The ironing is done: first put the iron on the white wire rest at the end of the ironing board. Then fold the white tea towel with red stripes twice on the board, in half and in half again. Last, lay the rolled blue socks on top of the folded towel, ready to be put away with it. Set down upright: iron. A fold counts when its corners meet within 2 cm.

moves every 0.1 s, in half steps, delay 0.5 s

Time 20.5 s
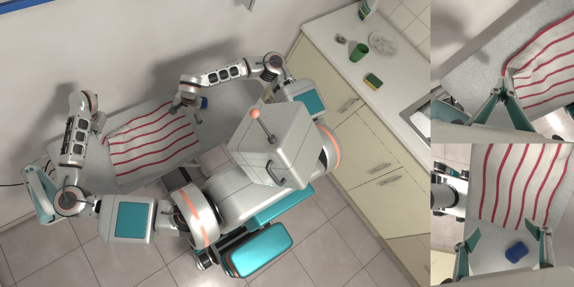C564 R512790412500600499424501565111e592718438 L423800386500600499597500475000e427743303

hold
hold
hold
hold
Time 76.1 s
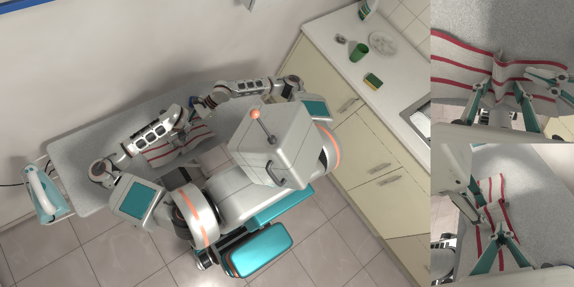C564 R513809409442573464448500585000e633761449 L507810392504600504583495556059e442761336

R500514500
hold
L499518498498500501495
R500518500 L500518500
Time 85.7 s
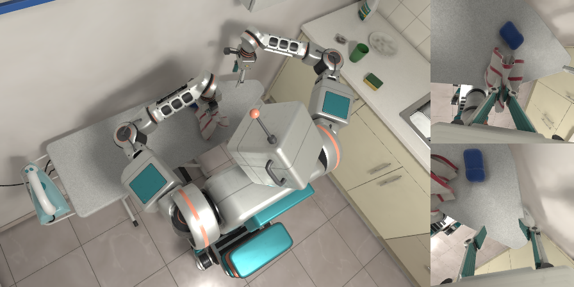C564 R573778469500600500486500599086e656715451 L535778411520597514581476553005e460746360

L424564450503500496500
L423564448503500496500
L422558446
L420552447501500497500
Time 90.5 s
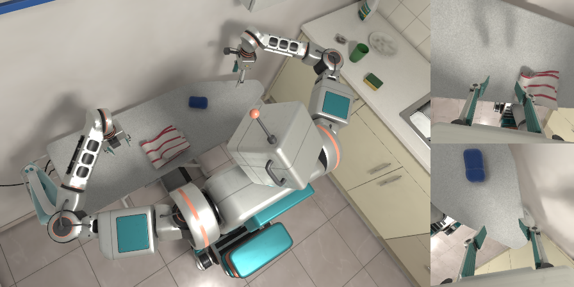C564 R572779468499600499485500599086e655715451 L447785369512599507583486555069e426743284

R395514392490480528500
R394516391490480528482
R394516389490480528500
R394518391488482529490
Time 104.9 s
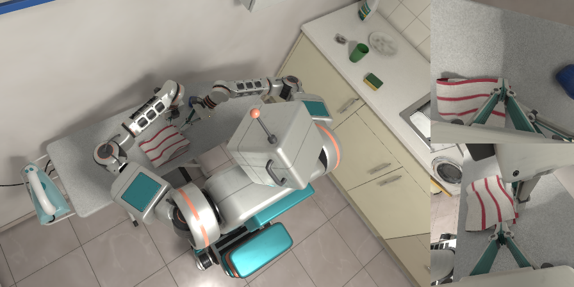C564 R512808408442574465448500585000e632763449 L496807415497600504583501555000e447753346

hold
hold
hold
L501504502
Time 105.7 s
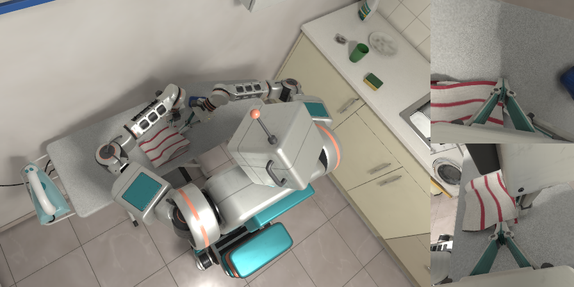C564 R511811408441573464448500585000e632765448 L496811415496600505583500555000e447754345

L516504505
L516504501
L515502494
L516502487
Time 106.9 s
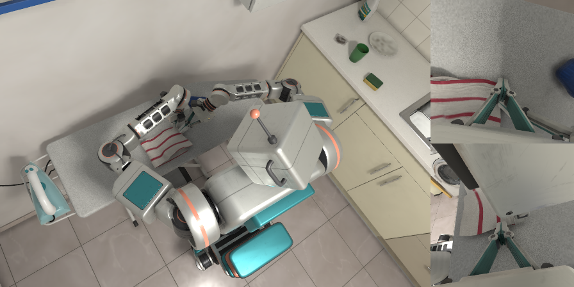C564 R511811408441573464448500585000e633765448 L501811415496600505583500555000e449754347

L490444494
L483422493
L470404486
L458400477499500498510
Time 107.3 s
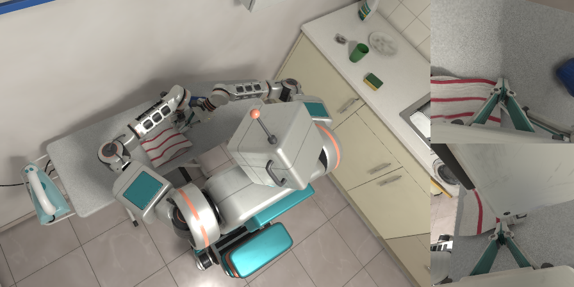C564 R511811408441573464448500585000e632765448 L501811414497600505583500555000e449754347

L438410460499500498508
R500508500 L421428445498500496511
R504498503 L404452431498500496500e441476409
R507486505 L395468422499500494506
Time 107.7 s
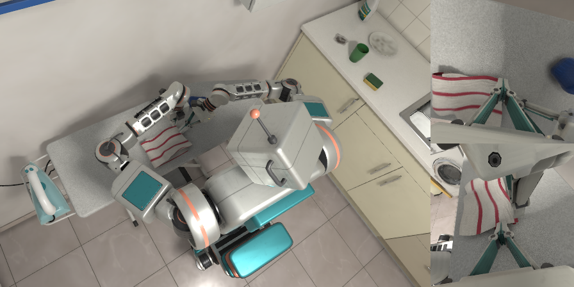C564 R511811408441573464448500585000e632765448 L498798413497600505583500555000e447747347

R508478507503498494500 L391478418
R508474507508496489508 L390480416500500496505
R503480505515492481500 L389480414500500496500
R501488506519490476511 L387482415500500496506
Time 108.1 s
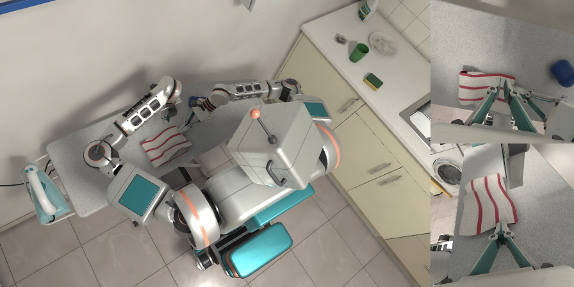C564 R512811408441573464448500585000e633765448 L486787404498600505583499555014e439739337

R498490508523488472500 L387484415497500495500
R498492508524488469504 L390482416497500495505
R497492506526488468500 L390482416
R498494508526488468505 L390482416500500496505
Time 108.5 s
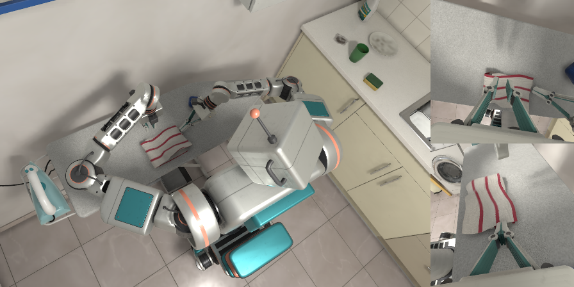C564 R513807409447578467446499584009e631760449 L468784391501600505583496555025e430738317

R498494505526488468500 L392484417500500496500
R498492505524488469504 L400484422500500496500
R498492505524488469500 L418486435
R498492508524488469504 L438490451499500498500
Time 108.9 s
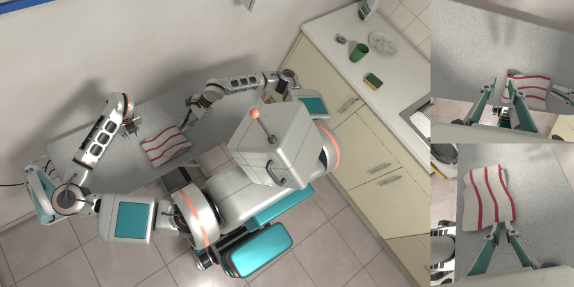C564 R512806410462589475440498580019e620749450 L451781377504600505583494555036e426736298

R498492508524488469500 L463494472
R498492508524490469500 L482498487500500500503
R498492505520490474500
R499494503517492480500
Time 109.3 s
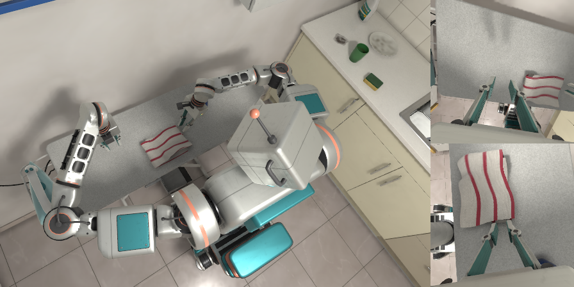C564 R512805411477596484435498576024e607737447 L437779366507600505583492555038e426734282

hold
R501498502506498494503
hold
R498500501
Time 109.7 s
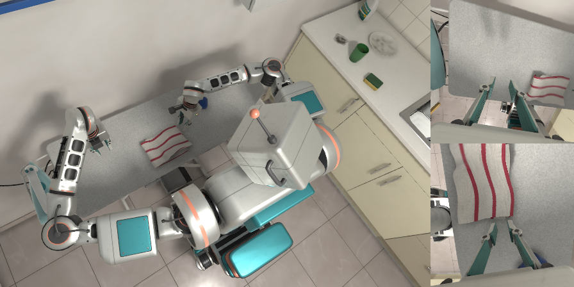C564 R512804412494600495430499572028e595728441 L432778363507600505583491555041e426733278

hold
hold
hold
hold
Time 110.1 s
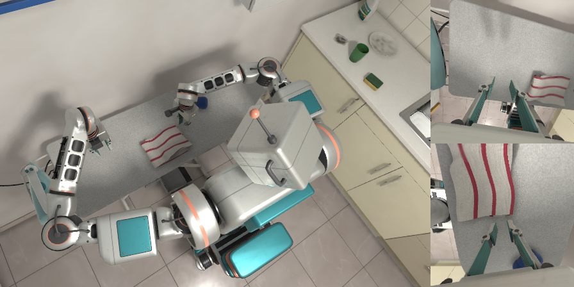C564 R512803412500600500429500570031e591725438 L432778363507600505583491555041e426733278

R483508507501496502512
R468516512501492502500
R468528512
R480536509
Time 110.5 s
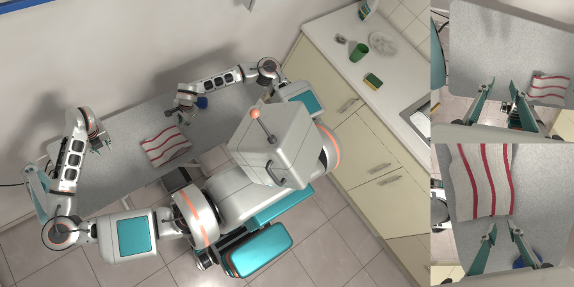C564 R512803412500600500429500570031e591725438 L432778363507600505583491555041e426733278

R492538502503498501500
R498536501
R498524501
hold
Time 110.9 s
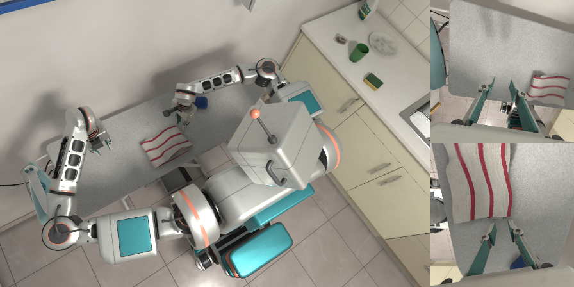C564 R508805414499600500427499568043e589726437 L432778363507600505583491555041e426733278

hold
hold
R500510500500500500493
hold
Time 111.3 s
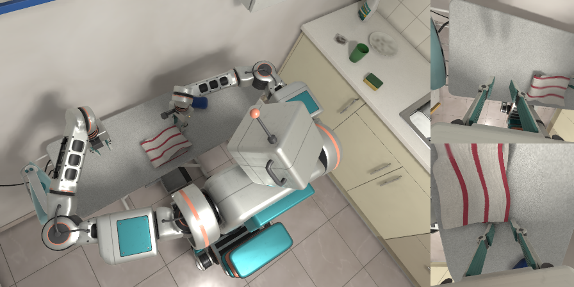C564 R507810414499600501426498568043e587729436 L432778363507600505583491555041e426733278

R499508498
hold
R498508501503502501493
hold
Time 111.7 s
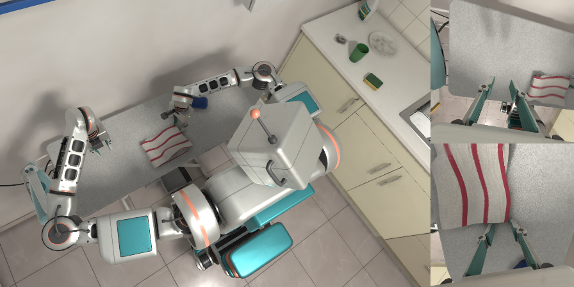C564 R507810414499600501426499567042e587729436 L432778363507600505583491555041e426733278

R498508501501500502492
R497508499501500502500
hold
R496508497503500501494
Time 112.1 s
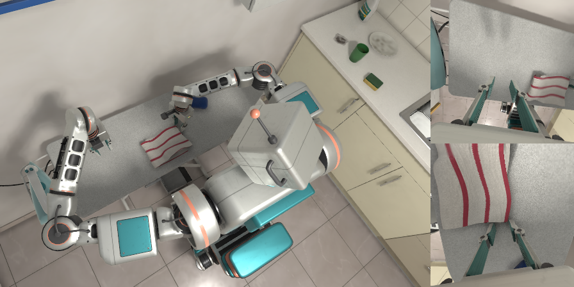C564 R507811414499600500426499568030e587729436 L432778363507600505583491555041e426733278

hold
hold
hold
hold
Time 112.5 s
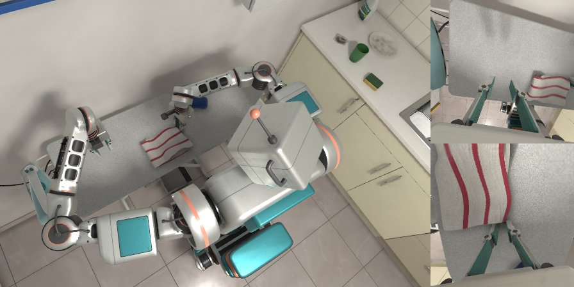C564 R507811413499600500426499567018e587729436 L432778363507600505583491555041e426733278

hold
hold
hold
hold
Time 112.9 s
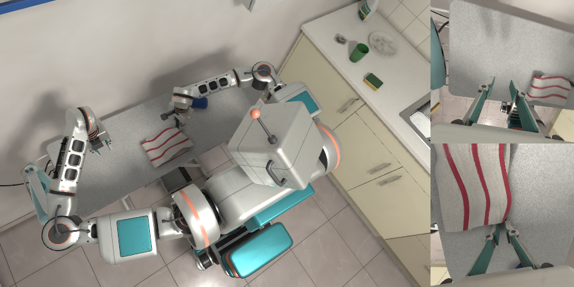C564 R507811413499600501426499567016e587729436 L432778363507600505583491555041e426733278

hold
hold
hold
hold
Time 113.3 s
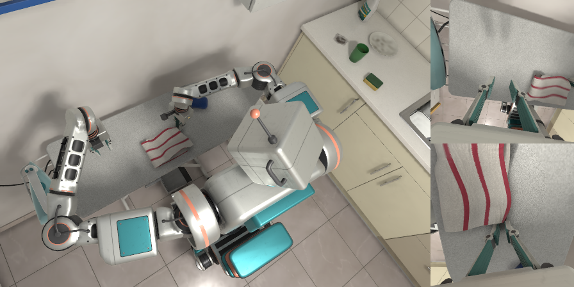C564 R507811413499600501426499567016e587729436 L432778363507600505583491555041e426733278

hold
hold
hold
hold
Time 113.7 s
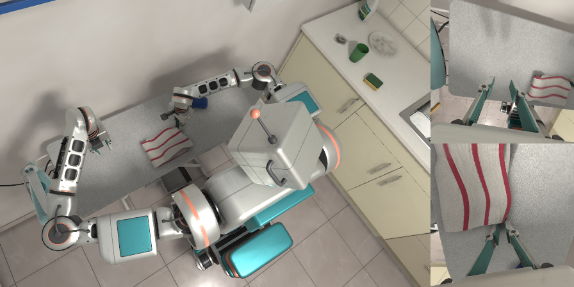C564 R507811413499600501426499567016e587729436 L432778363507600505583491555041e426733278

hold
hold
hold
hold
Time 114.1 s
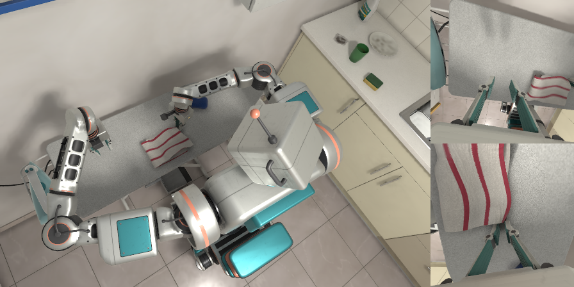C564 R507811413499600501426499567016e587729436 L432778363507600505583491555041e426733278

hold
hold
hold
hold
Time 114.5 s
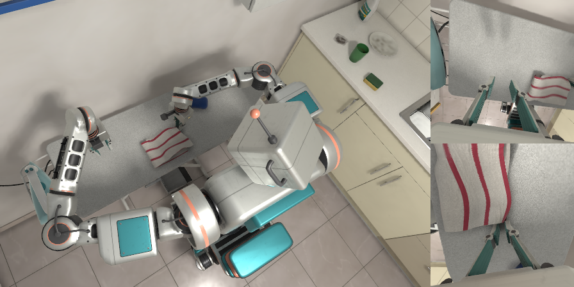C564 R507811413499600501426499567016e587729436 L432778363507600505583491555041e426733278

hold
hold
hold
hold
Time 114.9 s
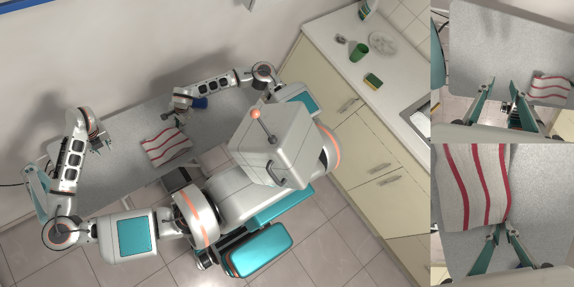C564 R507811413499600501426499567016e587729436 L432778363507600505583491555041e426733278

hold
hold
hold
hold
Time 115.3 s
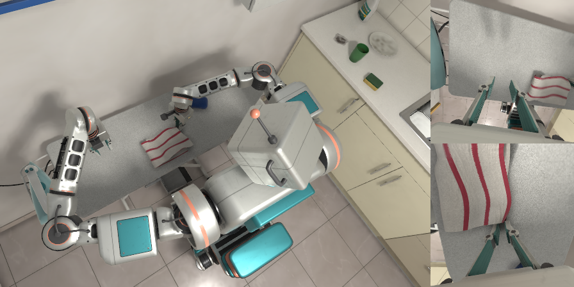C564 R507811413499600501426499567016e587729436 L432778363507600505583491555041e426733278

hold
hold
hold
hold
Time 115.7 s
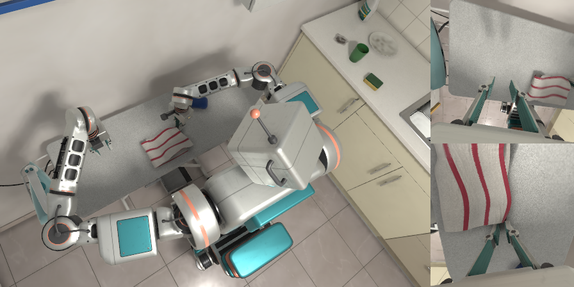C564 R507811413499600501426499567016e587729436 L432778363507600505583491555041e426733278

hold
hold
hold
hold
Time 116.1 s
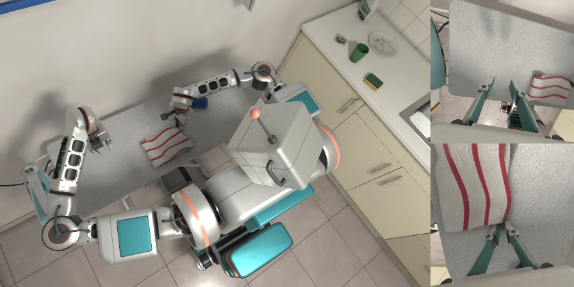C564 R507811413499600501426499567016e587729436 L432778363507600505583491555041e426733278

hold
hold
hold
hold
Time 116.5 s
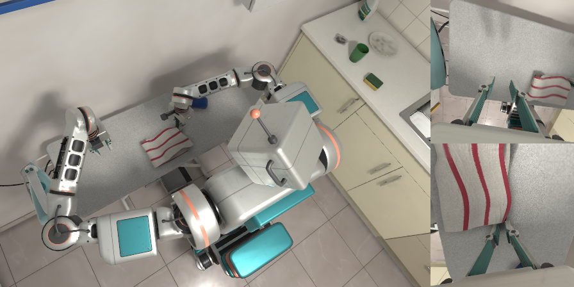C564 R507811413499600501426499567016e587729436 L432778363507600505583491555041e426733278

hold
hold
hold
hold
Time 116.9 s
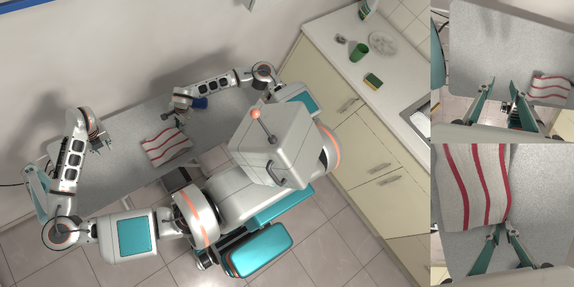C564 R507811413499600501426499567016e587729436 L432778363507600505583491555041e426733278

hold
R499506498500500500497
hold
hold
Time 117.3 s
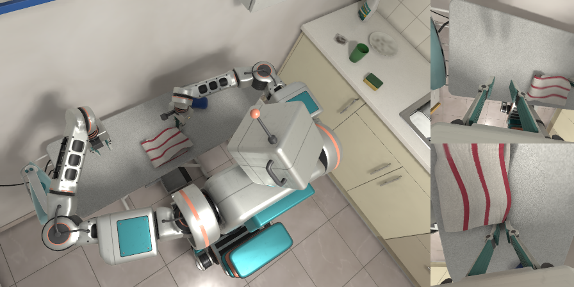C564 R507811413499600501426499567016e587729436 L432778363507600505583491555041e426733278

R497506499
hold
hold
hold
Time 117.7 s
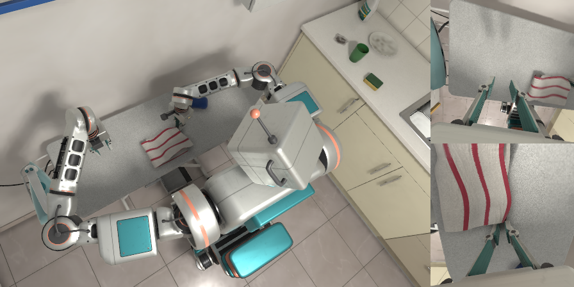C564 R507811413499600501426499567013e587729436 L432778363507600505583491555041e426733278

R494506506500502500516
R489506508501502502520
R488504511
R490502507500500500514
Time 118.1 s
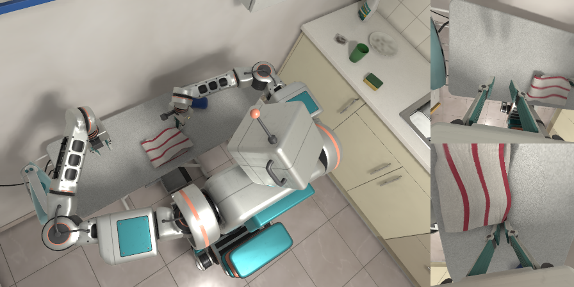C564 R507811413499600501426499567013e587729436 L432778363507600505583491555041e426733278

R497496506
R503486510500500500504
R515470519
R525454525
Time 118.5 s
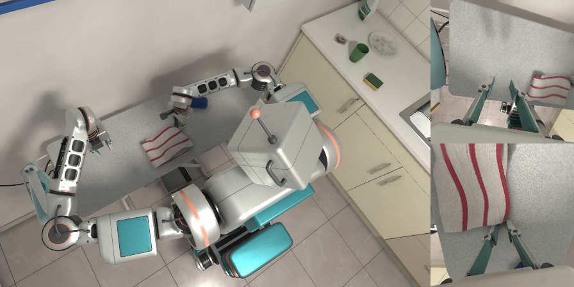C564 R505811414499600501427498568035e586729435 L432778363507600505583491555041e426733278

R523460522
R516474512
hold
hold
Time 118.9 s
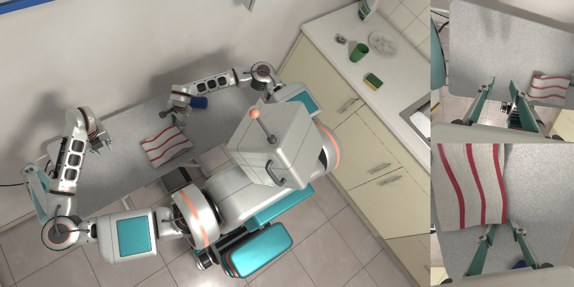C564 R505809416499600501427499568041e587728436 L432778363507600505583491555041e426733278

R501500502
hold
R505500497500502500497
R516500487499508498500
